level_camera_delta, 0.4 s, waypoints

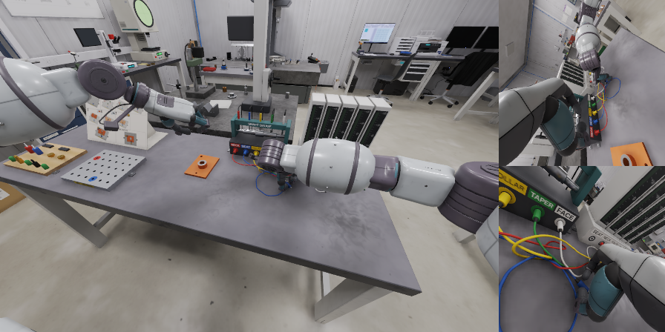R 172 532 489, 14 99 -9, 72 -4 69, 9, tips 25 37 133, 26 80 135, 9 54 93. L -186 282 509, 15 86 50, -99 16 1, 9, tips 25 -37 133, 26 -79 135, 9 -54 93. Base. Camera 534, 0 65 76, 100 0 0

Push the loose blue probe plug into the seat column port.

R496503507500500500500t500500500i500501500m500500500 L500500500500500500501t500501500i500500500m500500499 B500500500
